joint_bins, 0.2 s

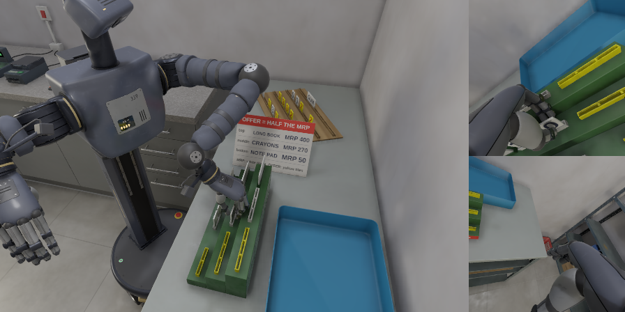R joints 115 94 -80 137 85 -92 52, 369 -360 1155, 0 0 -100, 98 -17 0, 96, tips 15 -12 123, 21 106 124, 4 106 125, -13 107 122, -28 104 102. L joints 99 13 -110 104 61 -92 126, 524 34 966, 4 1 -100, -85 -52 -4, 13, tips 14 -32 125, 24 -60 126, 6 -60 125, -10 -42 57, -22 -41 52. Torso joints 713. Base. Camera 884 -344 1641, -51 55 -66, 74 67 -1

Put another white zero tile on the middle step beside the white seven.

128 128 128 128 128 128 128 255 128 128 128 128 128 128 128 128 128 128 128 128 128 128 128 128 128 128 128 128 128 128 44 128 128 128 128 128 128 128 126 128 128 129 131 129 129 131 128 128 128 128
